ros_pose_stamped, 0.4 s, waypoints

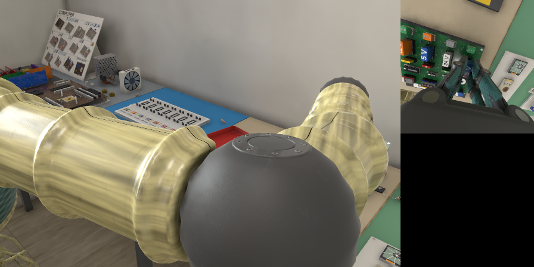R 599 -599 76, 0 0 -100, 2 -100 0, 12. Base. Camera -19 -840 556, 64 62 -46, 70 -72 0
pose: {position: {x: 0.5995, y: -0.5993, z: 0.0756}, orientation: {x: 1.000, y: 0.009, z: 0.002, w: 0.000}}
gripper: {position: 0.0120}
base: {forward: 0.0000, left: 0.0000, turn_left: 0.000}

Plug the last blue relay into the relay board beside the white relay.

pose: {position: {x: 0.5993, y: -0.5988, z: 0.0722}, orientation: {x: 1.000, y: 0.008, z: 0.003, w: 0.001}}
gripper: {position: 0.0071}
